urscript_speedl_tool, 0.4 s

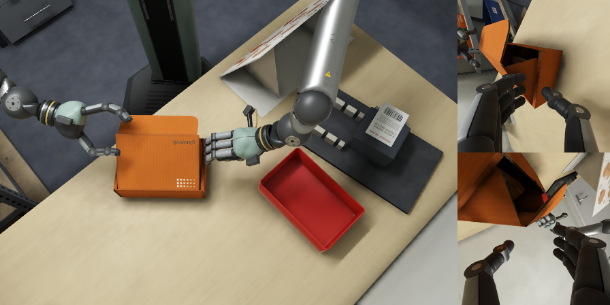R -270 834 361, 94 26 -23, 32 -41 85, 67, tips 0 -43 145, 23 41 147, 0 42 147, -23 41 147. L -37 902 333, -76 65 -2, 65 76 1, 26, tips 0 22 145, 23 -22 147, 0 -21 147, -23 -21 146. Base. Camera 1838, 0 94 35, 100 1 0

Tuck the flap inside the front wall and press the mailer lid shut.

speedl(in_tool([0.000, 0.000, 0.000, 0.00, 0.00, 0.00]), a=5) # right
rq_move(117) # right
set_thumb([0.000, 0.000, 0.000]) # right
set_index([0.000, 0.000, 0.000]) # right
set_middle([0.000, 0.000, 0.000]) # right
set_ring([0.000, 0.000, 0.000]) # right
speedl(in_tool([0.000, 0.014, 0.022, 0.00, 0.01, 0.00]), a=5) # left
rq_move(201) # left
set_thumb([0.000, 0.000, 0.000]) # left
set_index([0.000, 0.000, 0.000]) # left
set_middle([0.000, 0.000, 0.000]) # left
set_ring([0.000, 0.000, 0.000]) # left
set_base([0.000, 0.000, 0.000])
